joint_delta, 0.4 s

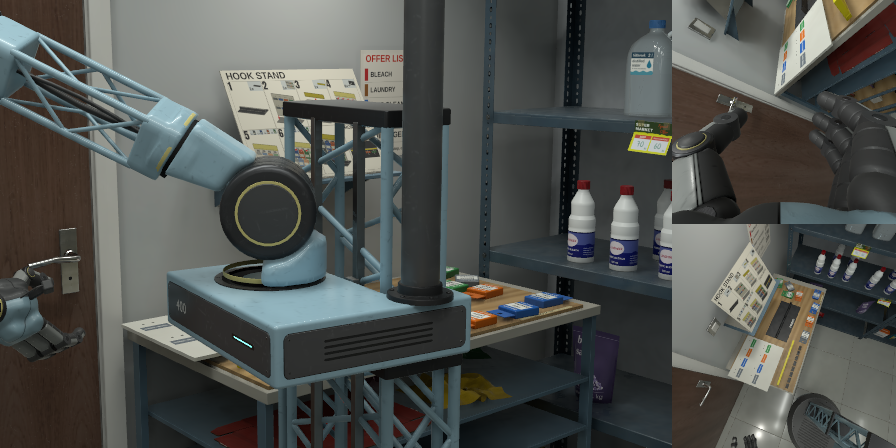R joints 29 56 -21 117 -73 58 -43, 226 -565 172, -74 -60 -29, -11 54 -84, 90, tips 0 -63 176, 30 52 179, 0 50 178, -30 50 178. Torso joints 619. Base. Camera 696 1245 658, -51 -84 -17, -86 51 0

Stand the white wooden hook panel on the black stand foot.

R572630449374538554518468t500515500i500482500m500482500r500481500 B500500500
